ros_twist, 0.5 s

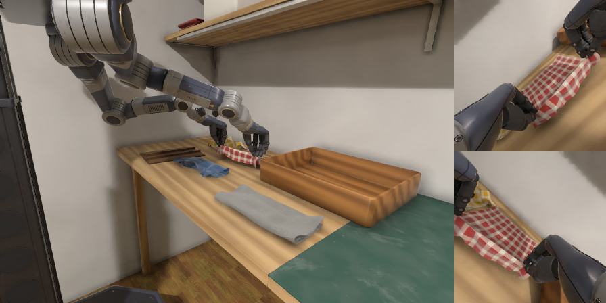R 589 -69 826, 17 3 -98, 97 17 18, 0, tips 13 43 123, 20 53 126, 3 47 124, -13 47 122, -28 49 109. L 569 127 821, 17 -4 -98, -97 16 -18, 0, tips 13 -43 123, 22 -50 126, 5 -49 125, -13 -47 122, -28 -49 109. Base. Camera 0 -721 1070, 56 78 -27, 82 -58 1

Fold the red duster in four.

right_twist: {linear: {x: -0.018, y: -0.001, z: -0.013}, angular: {x: 0.00, y: 0.06, z: 0.00}}
right_gripper: {position: 0.000}
right_thumb: {thumb_x: 0.000, thumb_y: 0.000, thumb_z: 0.000}
right_index: {index_x: 0.000, index_y: 0.000, index_z: 0.000}
right_middle: {middle_x: 0.000, middle_y: 0.000, middle_z: 0.000}
right_ring: {ring_x: 0.000, ring_y: 0.000, ring_z: 0.000}
right_little: {little_x: 0.000, little_y: 0.000, little_z: 0.000}
left_twist: {linear: {x: -0.021, y: 0.000, z: -0.016}, angular: {x: 0.02, y: 0.05, z: 0.00}}
left_gripper: {position: 0.000}
left_thumb: {thumb_x: 0.000, thumb_y: 0.000, thumb_z: 0.000}
left_index: {index_x: 0.000, index_y: 0.000, index_z: 0.000}
left_middle: {middle_x: 0.000, middle_y: 0.000, middle_z: 0.000}
left_ring: {ring_x: 0.000, ring_y: 0.000, ring_z: 0.000}
left_little: {little_x: 0.000, little_y: 0.000, little_z: 0.000}
cmd_vel: {linear: {x: 0.000, y: 0.000}, angular: {z: 0.000}}
